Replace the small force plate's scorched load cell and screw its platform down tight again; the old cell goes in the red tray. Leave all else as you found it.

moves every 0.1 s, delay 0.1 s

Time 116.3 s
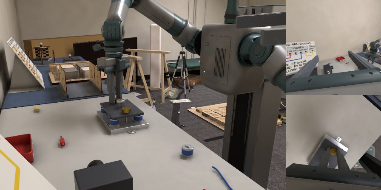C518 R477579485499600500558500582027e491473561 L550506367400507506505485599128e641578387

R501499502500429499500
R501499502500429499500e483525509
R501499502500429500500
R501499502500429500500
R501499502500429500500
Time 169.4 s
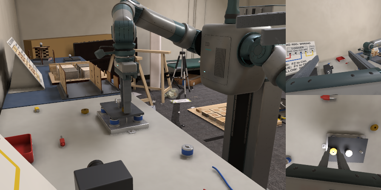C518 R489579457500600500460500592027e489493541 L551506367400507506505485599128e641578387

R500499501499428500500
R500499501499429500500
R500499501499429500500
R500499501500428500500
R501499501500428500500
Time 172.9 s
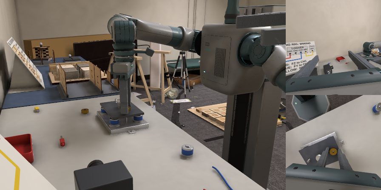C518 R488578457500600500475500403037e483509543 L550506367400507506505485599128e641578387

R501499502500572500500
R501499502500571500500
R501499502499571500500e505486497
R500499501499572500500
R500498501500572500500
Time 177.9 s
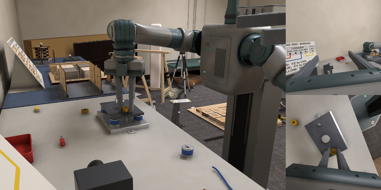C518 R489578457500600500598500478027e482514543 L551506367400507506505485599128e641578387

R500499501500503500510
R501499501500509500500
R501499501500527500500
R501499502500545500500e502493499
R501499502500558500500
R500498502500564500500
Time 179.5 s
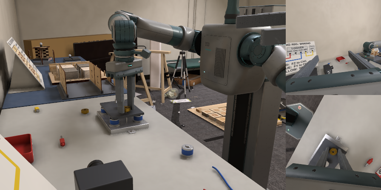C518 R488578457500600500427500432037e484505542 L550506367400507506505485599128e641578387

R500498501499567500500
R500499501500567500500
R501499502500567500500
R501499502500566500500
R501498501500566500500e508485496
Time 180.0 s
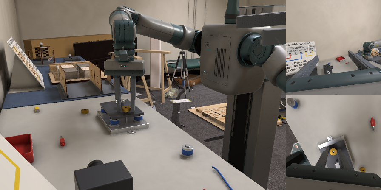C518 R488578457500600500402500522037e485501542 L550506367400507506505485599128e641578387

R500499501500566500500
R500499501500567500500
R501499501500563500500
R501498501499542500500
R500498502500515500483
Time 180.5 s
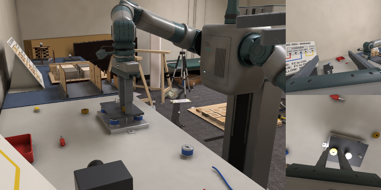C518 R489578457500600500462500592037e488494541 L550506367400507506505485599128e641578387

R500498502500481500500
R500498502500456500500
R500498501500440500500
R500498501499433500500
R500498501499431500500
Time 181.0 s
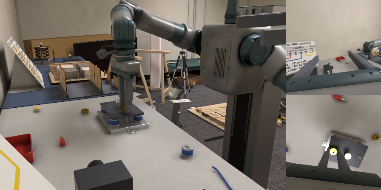C518 R489578457500600500441500581029e487496542 L550506367400507506505485599128e641578387

R500497501499430500500
R500497501499431500500e496512499
R500497501499431500500
R500496501499431500500
R501496501499431500500
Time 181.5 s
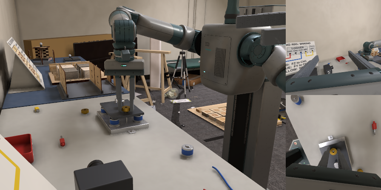C518 R489578458500600500400500494029e485502543 L550506367400507506505485599128e641578387

R501496501499431500500
R501495501500430500500
R501495501500430500500
R501495501500432500500
R501495501499439500500
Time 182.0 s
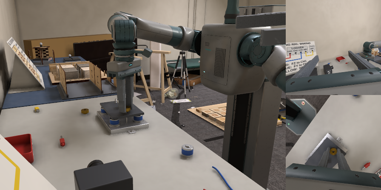C518 R488578457500600500452500412029e483507543 L550506367400507506505485599128e641578387

R501495501499446500500
R501495501500451500500
R501495501500454500500
R501495501500455500500e502501497
R501495501499455500500
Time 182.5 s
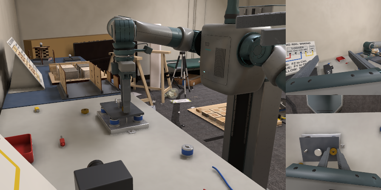C518 R488578457500600500530500405029e482511543 L550506367400507506505485599128e641578387

R501495501499455500500
R500497502500458500500
R500501502500470500500
hold
R501499501500494500500
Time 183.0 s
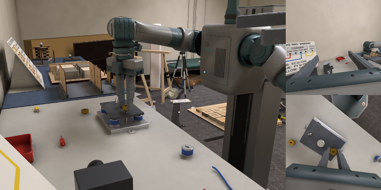C518 R488577457500600500579500439029e482512543 L551506367400507506505485599128e641578387

hold
hold
hold
R501494501500505500500
R500487502500512500500
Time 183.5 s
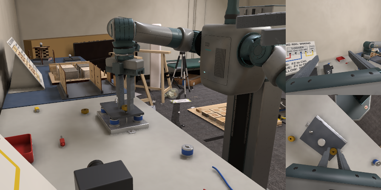C518 R488577457500600500582500443029e482512543 L550506367400507506505485599128e641578387

R497477503500524500500
R491471505500536500500
R478471509500546500500
R466476513500553500500
R456488517500557500500
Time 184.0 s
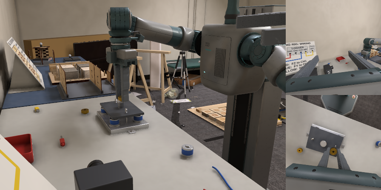C518 R484568459500600500549500413029e483506544 L551506367400507506505485599128e641578387

R449499519500560500500
R447510520500562500500
R446517520500563501500
R447522520500564501500
R448525519500564501500e495511506
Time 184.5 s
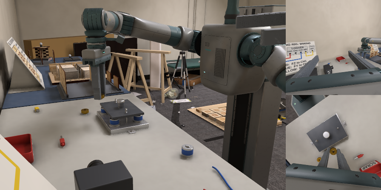C518 R463570466501600500464500407029e480506550 L550506367400507506505485599128e641578387

R454529517500562501500
R461531514500559501500
R474534510500553501500
R485535506500546501500
R495532504500535501500
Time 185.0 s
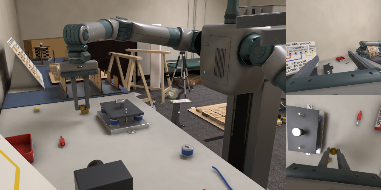C518 R446583472500600500406500467029e478512552 L550506367400507506505485599128e641578387

R499527502499524500500
R501518502499513500500
R501511502499506500517
hold
hold
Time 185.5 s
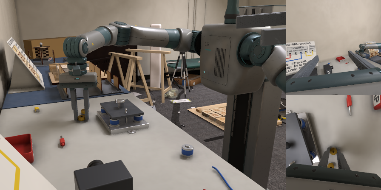C518 R445593473500600500400500494043e477517552 L550506367400507506505485599128e641578387

R501499501500500500500
hold
hold
R501494501
R501488501
R502476501499501501500
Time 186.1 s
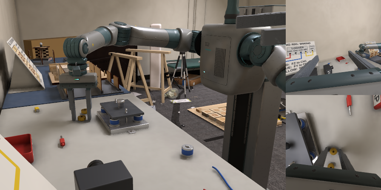C518 R445593473500600500400500495046e477517552 L550506367400507506505485599128e641578387

R505467501498503501504
R514462500495508503500
R524460500491514505500
R537461499486522508500
R546463498481527509500
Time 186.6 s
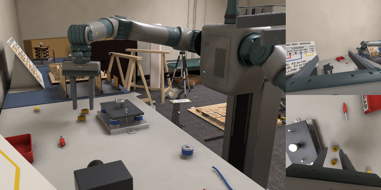C518 R449580472496600495400497503050e476509558 L550506367400507506505485599128e641578387

R554468498478530508500
R558473498476530506500e503466536
R558481499476528504500e505471526
R554488499477525502500e505478516
R543495499482519501500
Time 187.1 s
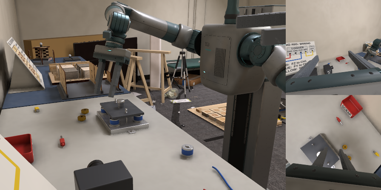C518 R470568471477593471411491545050e476494574 L551506367400507506505485599128e641578387

R529500500487512500500
R516504501493507499500
R507505501
hold
hold
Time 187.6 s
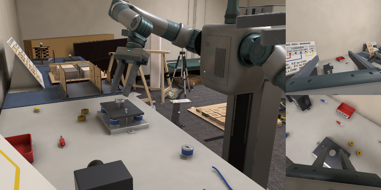C518 R481568470469586460421500561050e477491576 L550506367400507506505485599128e641578387

R501500501
hold
hold
R500502501
R501505501
R501511501
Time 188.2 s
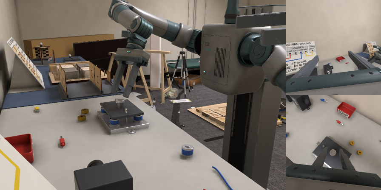C518 R482569470469586460421500561050e477491576 L550506367400507506505485599128e641578387

R501515501
R501517502
R501516502
R501513502e498507497
R500509501
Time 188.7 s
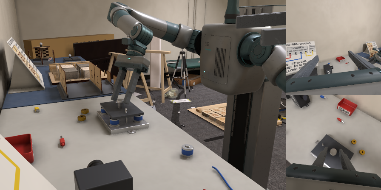C518 R482575470469586460421500561050e476495575 L550506367400507506505485599128e641578387

hold
hold
hold
R501499502500500500460
R501499502500500500460
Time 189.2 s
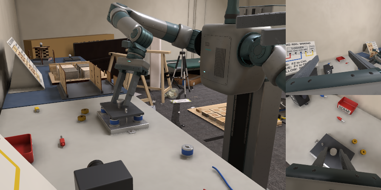C518 R482577470469586460421500561047e475496575 L550506367400507506505485599128e641578387

R501499501500500500468
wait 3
R501494501 L496500508500502499460
R501488501 L490501516499505498460
R501476501 L480503530498509495460
R499467503 L472505543498513493460
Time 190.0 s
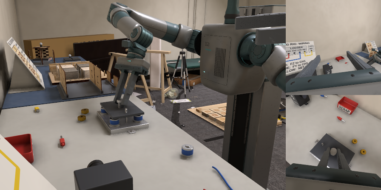C518 R482576470470587460421500561029e475496575 L549506368401508508507485599098e641578387

R495463510 L466507552497516492460
R488466519e503484524 L463509556497517491487
R479474531e500489538 L463511558496516491500
R471482542e497497549 L464512558496514490500
R465487550e496504557 L465513558495513491500
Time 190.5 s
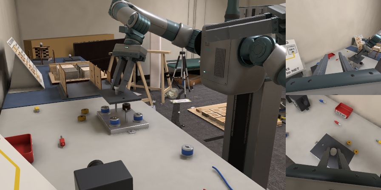C518 R478564475470587460421500561029e477489582 L535510388406520528526487596046e640568382

R463490553e498506559 L466514557495511491500
R467492548e500507552 L471514550495509492500
R472493541e501507543 L477513541496506493500
R476494535e502507536 L482512535496505494500
R478494533e503507533 L483512533497504495500e483482494
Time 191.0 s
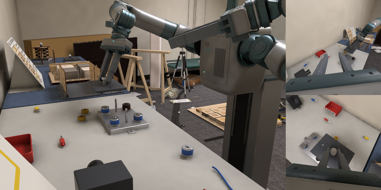C518 R464560494470587460421501561029e476491606 L521515410415535540538490592046e641550377

R478494532e504507532 L482513534496503495500e462503494
R478494532e504507532 L481513536496503495500e445518495
R479494530e504507528 L479515539495502494500e438517496
R483495525e504505523 L476518545495502492500
R488495518 L474522550494501491500
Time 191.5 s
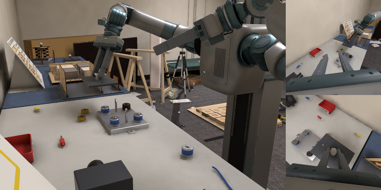C518 R455559507470587460421500561029e478494619 L513522424420544541542491590046e627549375

R494496511 L474524552493499491500
L474526553493498490500
L475527553493497490500
L476528553494495490500
L477530553493493490500
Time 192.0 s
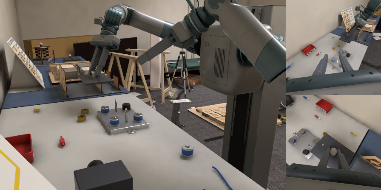C518 R451558512470587460421500561029e479495624 L502532446427558536540494591046e597549378

L479531553494492489500
L479532552494491489500
L480533552494490488500
L482534552495489488500e429487543
L483535551495487488500e437477541
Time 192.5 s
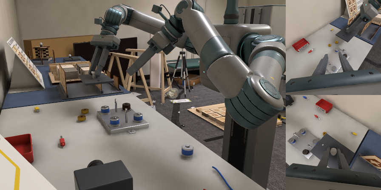C518 R451558512470587460421500561029e479495624 L493546467434572522529497596046e565547390

L485536549496487488500e446469540
L487536543496487490500e455471536
L491536534497490492500e467478530
L495534523498493495500e480486520
L498528512
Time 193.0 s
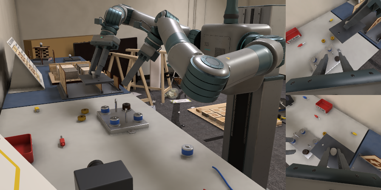C518 R451558512470587460421500561029e479495624 L486562487444583506510500599046e542536406

L500521505
L501514501
L501508500
hold
hold
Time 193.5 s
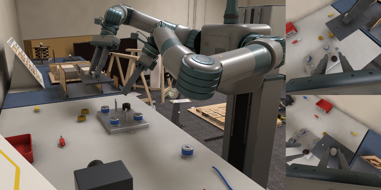C518 R451558512470587460421500561029e479495624 L485571490446584504507500600046e540537409

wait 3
L502499500
R502498499
L503498500
hold
R502497499
hold
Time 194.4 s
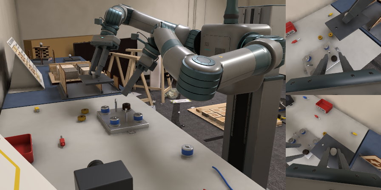C518 R452558512470587460421500561029e479495624 L486571490446584504507500600046e540537408

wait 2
L501502500
L501507500
L501514500
L501520500
L502524500
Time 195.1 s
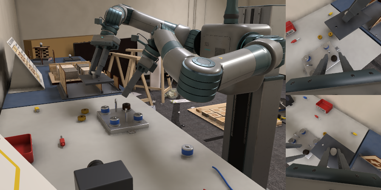C518 R452558512470587460421500561029e479494623 L485573490446584504507500600046e541539408

L502525500
L502523500
L501520500
L501515500
L501510500
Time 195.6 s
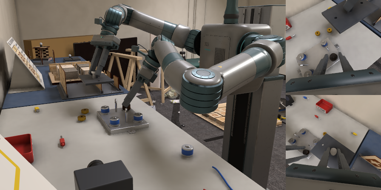C518 R452558512470587460421500561029e479494623 L486584490446584504507500600046e542546408

hold
hold
hold
L501499500500500500460
L501499500500500500460
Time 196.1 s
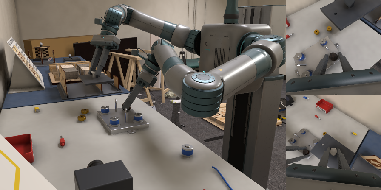C518 R452558512470587460421500561029e479494623 L485586490446584504507500600046e542548408

L501499500500500500463
hold
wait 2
L501493500
L501486500
L501474500e496481501
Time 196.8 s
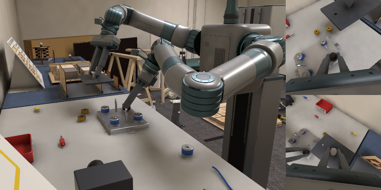C518 R452558512470587460421500561029e479494623 L485586490446584504507500600031e542548408

L501465500e496474499
L500457499500499500500
L497455496
L489458486500498500500
L479464475500496500500
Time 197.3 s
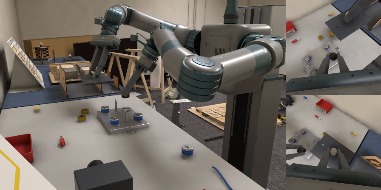C518 R452558512470587460421500561029e479494623 L485571489446584503507500600031e540538408

L468475462500494500500
L461485454500493500500
L456492448500493500500
L454496447500493501500
L453498445500493501500
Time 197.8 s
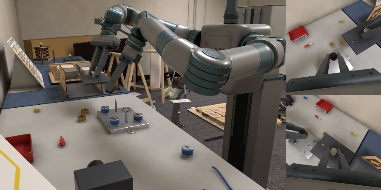C518 R452558512470587460421500561029e479494623 L469563473448585499498500600031e544532404

L453499446500493501500
L453499445499493501500
L453499446499492501500
L452499445499492501500
L452498446499492501500
